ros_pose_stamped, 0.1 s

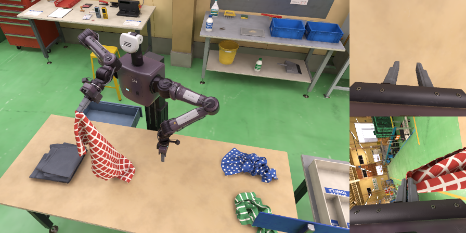R 574 75 1440, 92 2 -39, -39 -1 -92, 2. L 286 339 900, 19 8 -98, 92 34 21, 36. Base. Camera 1018 860 2217, -60 -36 -72, -53 85 1
right_pose: {position: {x: 0.5737, y: 0.0754, z: 1.4401}, orientation: {x: -0.597, y: 0.582, z: -0.385, w: 0.395}}
right_gripper: {position: 0.0021}
left_pose: {position: {x: 0.2862, y: 0.3392, z: 0.8996}, orientation: {x: 0.566, y: 0.818, z: 0.087, w: 0.058}}
left_gripper: {position: 0.0364}
base: {forward: 0.0000, left: 0.0000, turn_left: 0.000}

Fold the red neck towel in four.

right_pose: {position: {x: 0.5658, y: 0.0716, z: 1.4683}, orientation: {x: -0.597, y: 0.572, z: -0.390, w: 0.405}}
right_gripper: {position: 0.0000}
left_pose: {position: {x: 0.2854, y: 0.3387, z: 0.9000}, orientation: {x: 0.566, y: 0.818, z: 0.087, w: 0.058}}
